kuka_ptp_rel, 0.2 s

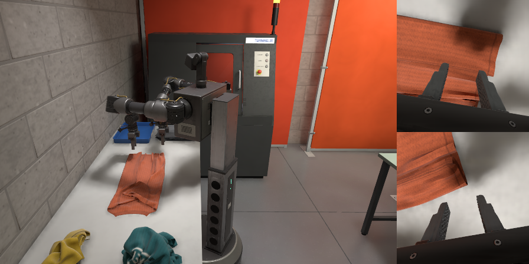R joints 93 5 -115 116 -66 -7 -11, 387 -58 111, -1 1 -100, 49 -87 -1, 44. L joints 91 11 -112 90 -69 1 18, 522 104 110, 0 1 -100, 49 -87 -1, 44. Torso joints 797. Base. Camera -676 1376 934, 44 -81 -39, -88 -48 1

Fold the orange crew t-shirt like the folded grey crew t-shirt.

R: PTP_REL {A1 -1.05, A2 0.14, A3 -0.14, A4 -2.84, A5 1.12, A6 0.61, A7 -3.63}
L: PTP_REL {A1 -0.91, A2 -3.93, A3 -1.03, A4 -8.25, A5 -0.08, A6 2.72, A7 -3.46}
